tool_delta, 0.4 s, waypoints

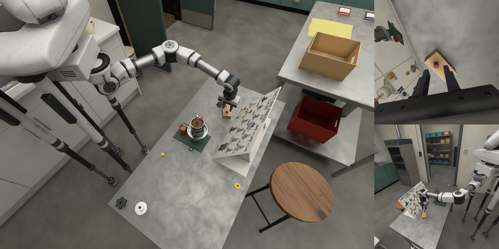R 202 840 657, 7 99 11, -84 0 54, 33. Base. Camera 928, -4 84 54, 100 5 0

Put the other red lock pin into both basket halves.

R505499539500499500500 B500500500
